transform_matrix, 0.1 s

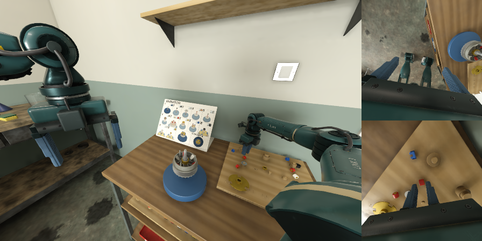R 401 -646 62, 2 1 -100, -2 -100 -1, 22. L 416 24 332, 0 0 -100, 0 -100 0, 110. Base. Head -30 25. Camera 109 -46 518, 79 -45 -42, -50 -87 0
right matrix: 1.000 -0.017 0.022 0.401 -0.017 -1.000 0.008 -0.646 0.022 -0.009 -1.000 0.062; gripper: 0.022
left matrix: 1.000 0.000 0.000 0.416 0.000 -1.000 0.000 0.024 0.000 0.000 -1.000 0.332; gripper: 0.110
base: 0.000 0.000 0.000
head: -0.524 0.435

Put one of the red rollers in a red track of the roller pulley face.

right matrix: 1.000 -0.013 0.022 0.401 -0.013 -1.000 0.007 -0.645 0.022 -0.008 -1.000 0.058
head: -0.523 0.435
